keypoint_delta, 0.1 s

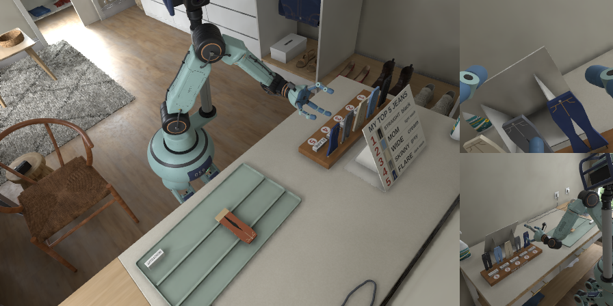R 230 777 875, 67 0 -74, -36 88 -32, 107, tips 0 -62 147, 54 31 147, -53 31 146. Base. Camera 1001, -11 74 66, 99 15 0

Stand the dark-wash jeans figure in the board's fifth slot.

R493471508502496502498504499t500500500i500500500m500500500 B500500500
